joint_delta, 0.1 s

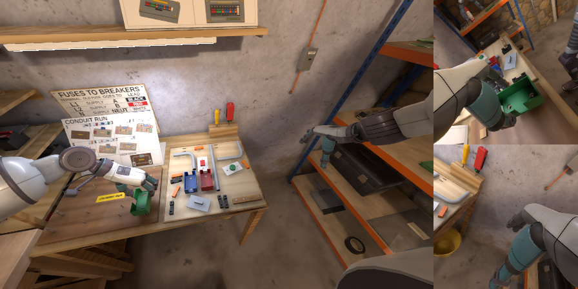R joints -2 130 -25 128 22 -15 104, 500 -481 1064, 0 0 -100, 100 0 0, 119, tips 21 -14 152, 30 130 154, 6 130 155. L joints 66 75 -73 121 102 -54 -53, 466 259 958, -1 0 -100, -5 100 0, 51, tips 22 -22 153, 33 -94 155, 9 -94 154. Torso joints 545. Base. Head -8 45. Camera 140 -11 1526, 70 -10 -71, -14 -99 0

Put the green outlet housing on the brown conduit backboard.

L496497499494503497492485t504458488i498522495m499521494 B500500500
